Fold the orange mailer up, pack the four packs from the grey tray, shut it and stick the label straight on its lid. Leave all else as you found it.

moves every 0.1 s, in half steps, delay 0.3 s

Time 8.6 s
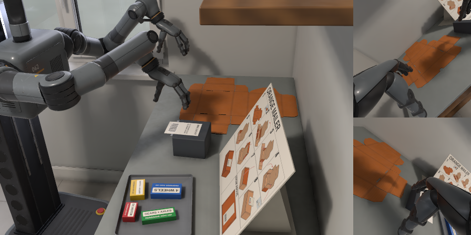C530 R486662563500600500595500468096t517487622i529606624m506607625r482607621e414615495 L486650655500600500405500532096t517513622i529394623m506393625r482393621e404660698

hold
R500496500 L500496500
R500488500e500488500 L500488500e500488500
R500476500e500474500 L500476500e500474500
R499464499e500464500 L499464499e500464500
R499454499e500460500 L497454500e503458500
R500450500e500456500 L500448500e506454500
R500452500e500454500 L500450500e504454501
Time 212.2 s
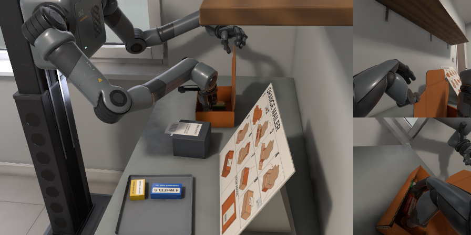C530 R520683584512599499508500600068t516505624i528590625m506588625r487540566e446632505 L549639630500550413428560534034t517478623i526428625m506428625r487460567e446643671

R494448401
R493472364500498503500
R487480342
R473488348501496501500
R458494361500496500500
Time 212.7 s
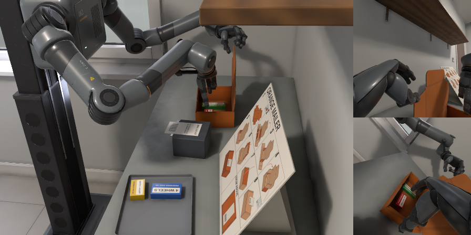C530 R517664564512599499508500600088t517495624i528598625m506599625r487540566e441626490 L549639630500550413428560534034t517478623i526428625m506428625r487460567e446643671

R446498371499496501500
R434500374499494501500
R423500380
R418500383500496503500
R415500386500494503500
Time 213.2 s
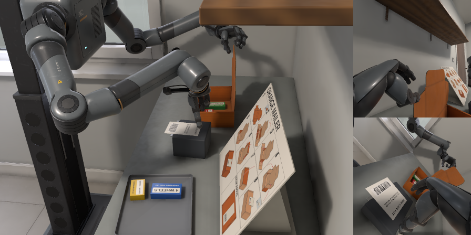C530 R505662527513599500504500600088t517494624i528598625m506599625r487540566e420620471 L549639630500550413428560534034t517478623i526428625m506428625r487460567e446643671

R412502389499494501500
R414508393499494501500
R414516399e420448488
R412534403500496503500
R411550410
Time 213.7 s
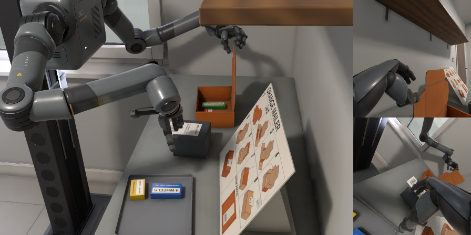C530 R483662497513599500499500600088t517494624i528598625m506599625r487540566e393608462 L549639630500550413428560534034t517478623i526428625m506428625r487460567e446643671

R423552427500498500500
R442544448500498500500
R468526473499498501500
R490510490
hold
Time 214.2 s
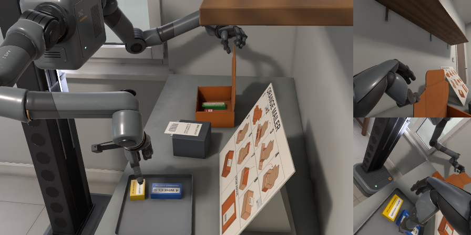C530 R462673476513599501497499600088t517495624i528598625m506599625r487540566e377602463 L549639630500550413428560534034t517478623i526428625m506428625r487460567e446643671

hold
R496518507
R493538516500498500500
R495544514
R497546509
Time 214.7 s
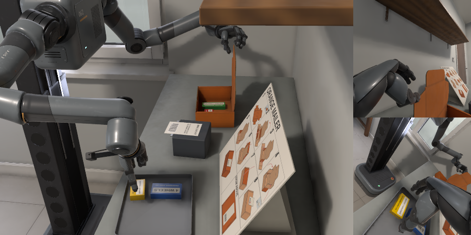C530 R460675476512599500496500600088t517494624i528598625m506599625r487540566e376602464 L549639630500550413428560534034t517478623i526428625m506428625r487460567e446643671

R499546504
R499544501
R499526499
R500508500500500500500
hold
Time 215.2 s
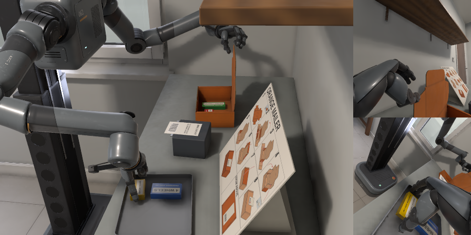C530 R459688478512599500495500600088t517495624i528598625m506599625r487540566e378609465 L549639630500550413428560534034t517478623i526428625m506428625r487460567e446643671

Rt500503500i500497500m500498500
Rt500508500i499491500m500492500
Rt500511500i499488500m500488500
Rt500511500i499489500m500488500
Rt500504500i499495500m500495500
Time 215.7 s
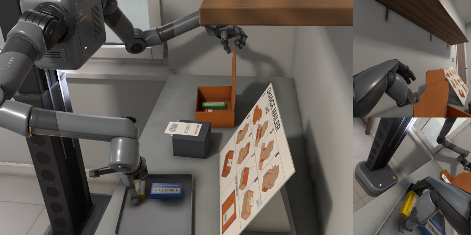C530 R459689478512599500495500600082t517498624i528595625m506597625r487540566e378610466 L549639630500550413428560534034t517478623i526428625m506428625r487460567e446643671

Ri500498500m500499500
Rt500511500i500495500m500496499r500500498
Rt501519500i499492500m500493499r500500497
Rt501522499i499490500m500491499
Rt501522499i499488500m500490499r500500497
Rm500489499r500500497
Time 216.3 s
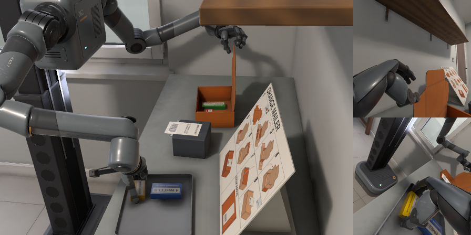C530 R459689478512599501495500600068t517504624i527588625m506588625r487540565e378610466 L549639630500550413428560534034t517478623i526428625m506428625r487460567e446643671

Rt502521499
Rr500500497
R500496500
R500478500
R500454500m500490499r500501498e495470490
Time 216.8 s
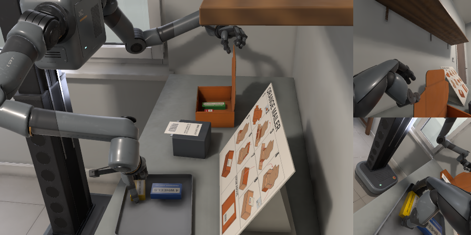C530 R459689478512599501495500600067t516505624i527588625m506588625r487540561e378610466 L549639630500550413428560534034t517478623i526428625m506428625r487460567e446643671

R500418500
R504394504
R532406530501502501500r500501498
R565436559501504501500
R594458584500504500500
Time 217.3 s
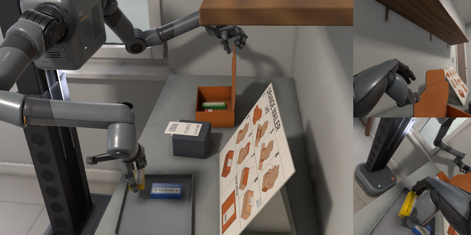C530 R460672478513599500495501600067t517505624i527588625m506588625r487541558e375600463 L549639630500550413428560534034t517478623i526428625m506428625r487460567e446643671

R607474599500504500500
R605486605500504500500
R592496604501504499500
R588500605501506499500
R585500605501506499500
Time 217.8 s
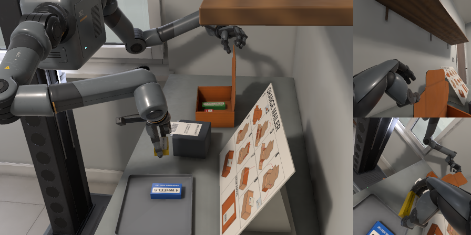C530 R483662500511599500499501600067t517505624i527588625m506588625r486542556e396606462 L549639630500550413428560534034t517478623i526428625m506428625r487460567e446643671

R584500609500506497500
R579502611500506497500
R571504614500506497500
R560504617
R547506622501504499500
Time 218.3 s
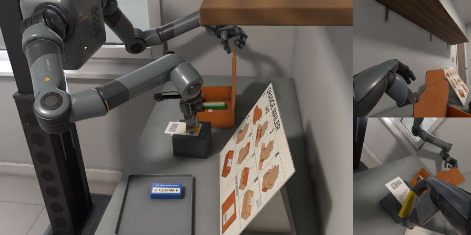C530 R506662529511599499504500600067t517505624i527588625m506588625r486542556e422618471 L549639630500550413428560534034t517478623i526428625m506428625r487460567e446643671

R537510623
R526516627500502497500
R519520631500502497500
R509526636
R502530626
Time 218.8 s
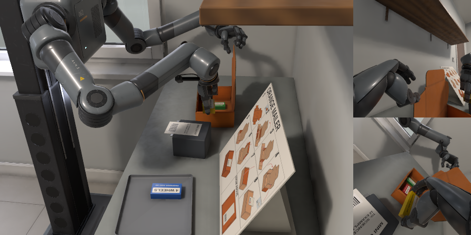C530 R519664561511599499507501600067t517505624i527588625m506588625r486542556e442624488 L549639630500550413428560534034t517478623i526428625m506428625r487460567e446643671

R498536581
R498542528
R499544501
R500544497501502499500
R500546500
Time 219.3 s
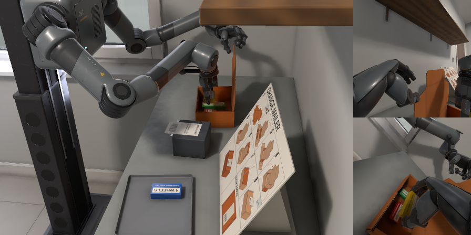C530 R520673586511599498508501600067t517505624i527588625m506588625r486542556e449629504 L549639630500550413428560534034t517478623i526428625m506428625r487460567e446643671

R499542501t502516500i499492500m500492499
R499526501t501505500i500497500m500497500
Rt500499500i500501500m500501500
Ri500501500m500502500
Rt500499500i500502500m500502500
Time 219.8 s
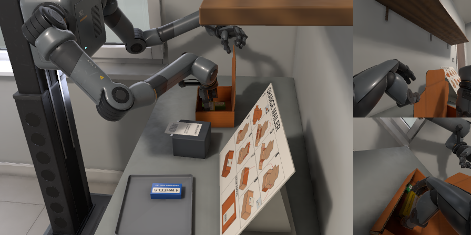C530 R520684586512599499509500600067t517504624i527588625m506588625r486542556e447632506 L549639630500550413428560534034t517478623i526428625m506428625r487460567e446643671

Rt500498500i500503500m500503500
Rt500495500i501507500m500506500r500499502
Ri501506500m500505500r500499505
Rt500498500i500503500r500498506
Rr500498506
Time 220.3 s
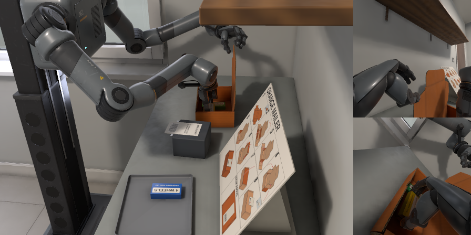C530 R520684586512599499509500600075t517500624i528592625m506592625r487542556e447632506 L549639630500550413428560534034t517478623i526428625m506428625r487460567e446643671

Rr500499505
Rr500500504
hold
hold
R500470500r500500501
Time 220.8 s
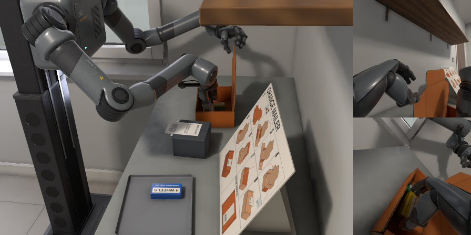C530 R520684586512599499509500600081t517498624i528595625m506595625r487540565e447632506 L549639630500550413428560534034t517478623i526428625m506428625r487460567e446643671

R500440497t500503500i500497500m500497500
R494424483t500505500i499495500m500495500
R486424462t500505500i499495500
R489440424t500505500i499495500m500495500
R494464390t500505500i500495500m500495500
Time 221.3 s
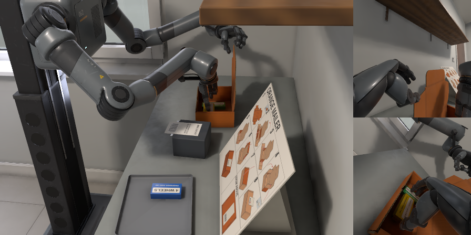C530 R519673585512599499509500600076t517501624i528593625m506593625r487540567e448629502 L549639630500550413428560534034t517478623i526428625m506428625r487460567e446643671

R493478364t500503500i500498500m500498500
R488486356t500510500i500495500m500495499r500500498
R476492359t500502500i500498500m500499500r500501500
R467496372t500508500i500495500m500495500r500500499
R460498377t500497500i500501500m500501500r500500501
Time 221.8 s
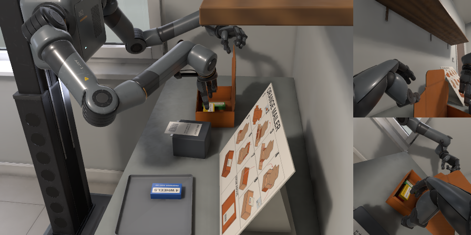C530 R517663555513599499509500600063t517508624i527587625m506587624r487540566e437624484 L549639630500550413428560534034t517478623i526428625m506428625r487460567e446643671

R456498378m500501500
R454500380m500502500
R451500380
R450500381
R449500383t500499500
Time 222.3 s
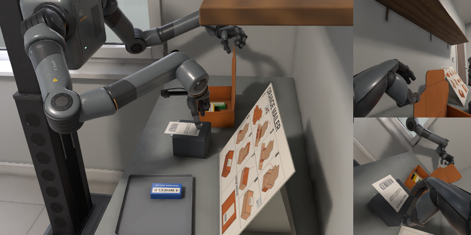C530 R506662521513599499509500600061t517509624i527586625m506586624r487540566e418617469 L549639630500550413428560534034t517478623i526428625m506428625r487460567e446643671

R450506387e441462478
R449514391e447466483
R446532397e453480491
R445550404e459490497
R453554422
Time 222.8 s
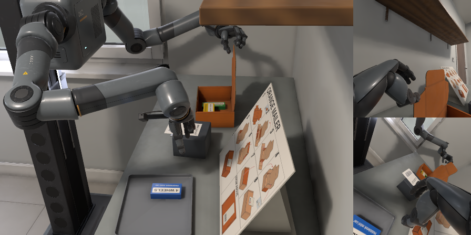C530 R492663490513599499508500600062t517508624i527586625m506586624r487540566e400608462 L549639630500550413428560534034t517478623i526428625m506428625r487460567e446643671

R465544444
R481524471
hold
hold
hold
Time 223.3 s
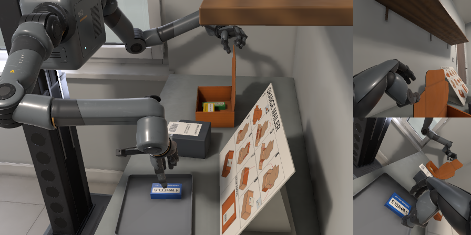C530 R481674472512599499508500600062t517508624i527586625m506586624r487540566e393607462 L549639630500550413428560534034t517478623i526428625m506428625r487460567e446643671

hold
hold
R502518513
R502536524500498500500
R502544521
R502544510
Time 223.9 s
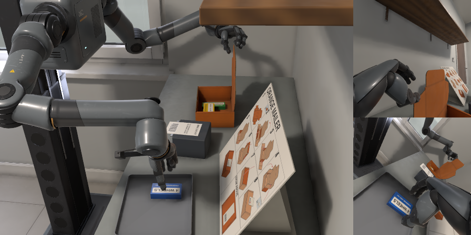C530 R481674472512599498508501600062t517508624i527586625m506586624r487540566e393608462 L549639630500550413428560534034t517478623i526428625m506428625r487460567e446643671

R500546503
R501544501
R499528501
hold
R500500500500500500500
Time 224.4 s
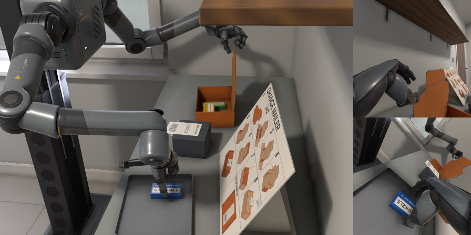C530 R482687476512599499508500600062t517508624i527586625m506586624r487540566e395614465 L549639630500550413428560534034t517478623i526428625m506428625r487460567e446643671

R500500500t500502500i500497500m500497500
Rt500508500i499491500m500492500
Rt500512500i499488500m500488500
Rt500511500i499488500m500488500
Rt500509500i500495500m500495500
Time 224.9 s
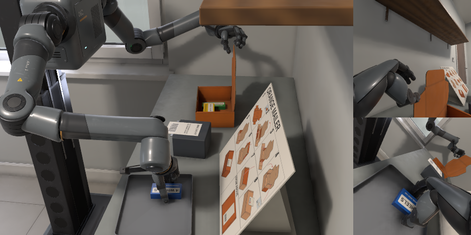C530 R482689476512599499508500600060t517508624i527585625m506585624r487540566e395615465 L549639630500550413428560534034t517478623i526428625m506428625r487460567e446643671

Rt500502500i500499500m500499500
Rt501511498i500496499m500497498r500500498
Rt502518496i499492498m500493497r500500497
Rt502519496i499491498m500491497
Rt501520496i499488498m500489497r500500497
Rm500489498r500500497
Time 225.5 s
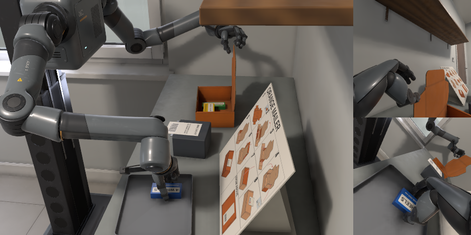C530 R482689476512599499508500600043t517517624i526576625m506576624r487540565e395615465 L549639630500550413428560534034t517478623i526428625m506428625r487460567e446643671

hold
Rr500500497
R500496500
R500478500
R500454500t502520496r500501498
R500416500
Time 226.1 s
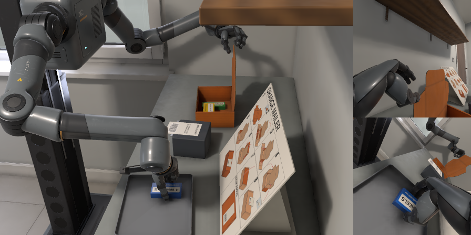C530 R482689476512599499508500600043t516517623i526576624m506576625r487540560e395615465 L549639630500550413428560534034t517478623i526428625m506428625r487460567e446643671

R506390508e490444479
R528402546r500501498
R556430586
R570460616
R571480625
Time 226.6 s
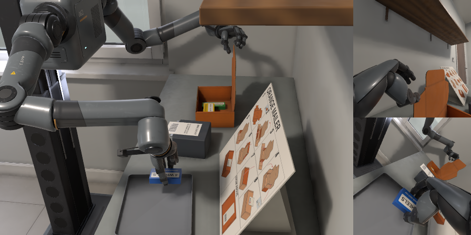C530 R483669477512599498508501600043t516517623i526575624m506576625r487541558e394605461 L549639630500550413428560534034t517478623i526428625m506428625r487460567e446643671

R566492628
R559496627
R554500629
R553502630
R552504629
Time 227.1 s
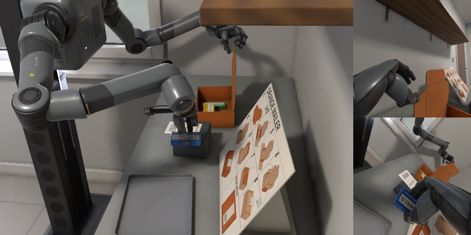C530 R501662510511599499508501600043t516517623i526575624m506576625r487542556e414614466 L549639630500550413428560534034t517478623i526428625m506428625r487460567e446643671

R549504632
R545504630
R543506632500502497500
R540510632
R538514632
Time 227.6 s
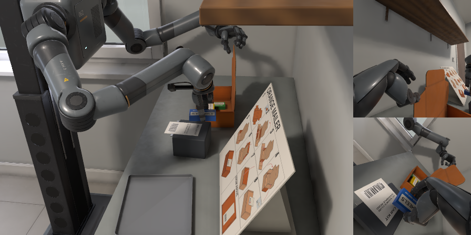C530 R515662545511599499508500600043t516517623i526575624m506576625r487542556e436622481 L549639630500550413428560534034t517478623i526428625m506428625r487460567e446643671

R535518632
R533520633
R531522634
R525524625
R515534577
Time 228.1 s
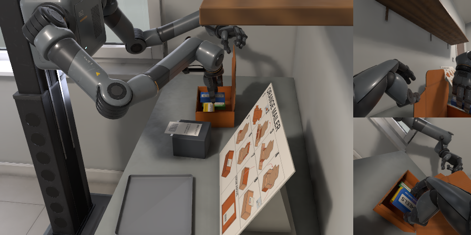C530 R525666581511599498508501600043t516517623i526575624m506576625r487542556e454624505 L549639630500550413428560534034t517478623i526428625m506428625r487460567e446643671

R505546527
R500552497
R498550496
R499550499
R500546500t502515498i499492499m500492498r500501500
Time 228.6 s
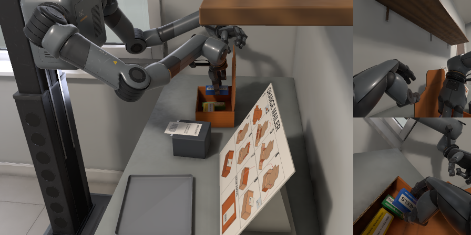C530 R530675602512599498508501600043t516517623i526575624m506576625r487542556e458625520 L549639630500550413428560534034t517478623i526428625m506428625r487460567e446643671

R500528500t501505500i500497500m500497500
Rt500499500i500501500m500501500r500499500
R499500499t500499500i500501500r500499500
Rt500499500i500502500m500502500
Rt500498500i500502500m500503500
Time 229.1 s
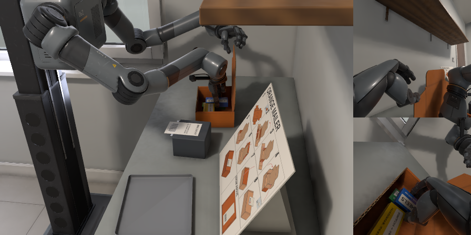C530 R530685602512599499508500600044t517515624i526576625m506576625r486543556e457627522 L549639630500550413428560534034t517478623i526428625m506428625r487460567e446643671

Rt500496500i500505500m500506500r500500502
Rm500505500r500499505
Rt500498500r500499505
Rm500502500r500499506
R500500500r500499506
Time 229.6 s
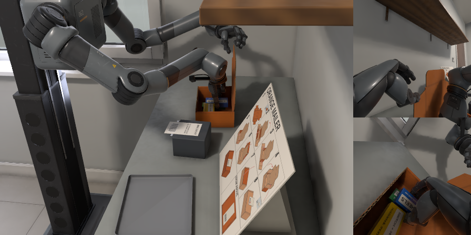C530 R530685602512599499509500600052t516512624i527580625m506581625r487542557e457628522 L549639630500550413428560534034t517478623i526428625m506428625r487460567e446643671

hold
Rr500500503
hold
hold
R500472500
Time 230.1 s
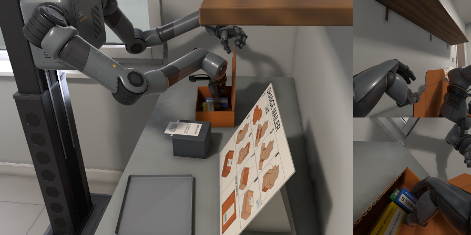C530 R530685602512599499508500600055t516511624i527582625m506583625r487540566e457628522 L549639630500550413428560534034t517478623i526428625m506428625r487460567e446643671

R499442499t500503500i500497500m500497500
R493424490500500497500t500509500i499492500m500491500
R484426476498500493500t500512500i499488500m500488500e497486451
R473456438498500484500t500511500i499490500m500489500
R462488401498500476500t501508499i500496500m500496499r500500499
R456504375498500470500t500499500i500499500m500498500r500500501
